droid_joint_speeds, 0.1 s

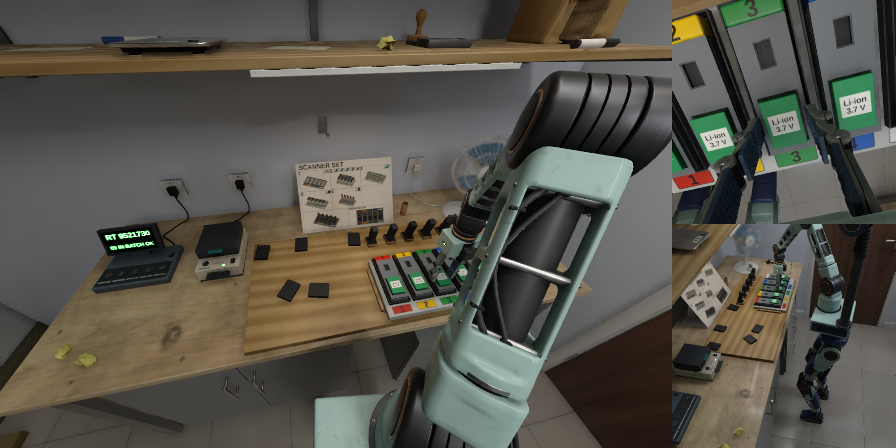R joints 32 31 0 110 0 39 -40, 421 -241 95, 0 0 -100, 14 -99 0, 51. Torso joints 419. Base. Camera 4 130 703, 74 -4 -67, -5 -100 0

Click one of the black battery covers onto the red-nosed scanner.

[-0.03, -0.19, 0.00, -0.02, 0.00, 0.20, 0.04, 0.63, -0.001, 0.000, 0.000, 0.00]
